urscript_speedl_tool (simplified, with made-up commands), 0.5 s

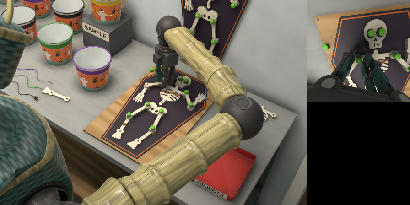R 89 1014 1158, 0 100 0, 53 0 -85, 28. Camera 1057, 3 70 71, 100 -5 0

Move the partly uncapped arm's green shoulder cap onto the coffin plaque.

speedl(in_tool([0.000, 0.000, 0.001, 0.00, 0.00, 0.00]), a=5)
rq_move(255)
